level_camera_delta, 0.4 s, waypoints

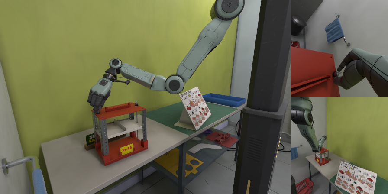R -258 244 754, -37 93 2, -20 -5 -98, 9, tips 19 36 148, 21 76 150, 8 53 89, -14 48 80. Base. Camera 528, -1 24 97, 100 2 0

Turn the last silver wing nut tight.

R501500500498553492492t500504501i501496500m500500501r500501500 B500500500
